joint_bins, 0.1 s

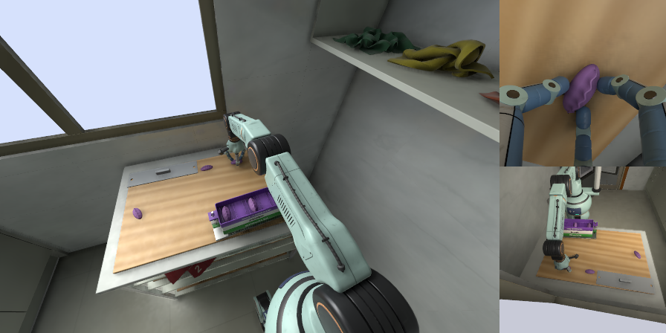R joints -4 71 36 0 69 10, 683 45 851, -3 0 -100, 99 -12 -3, 35, tips 0 -25 147, 22 13 147, -22 14 146. Torso joints 302. Base. Camera 44 185 1551, 62 -21 -76, -32 -95 0

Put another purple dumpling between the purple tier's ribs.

128 128 128 128 128 128 70 128 128 128 128 128 128 128 128 128 128 128 128 128
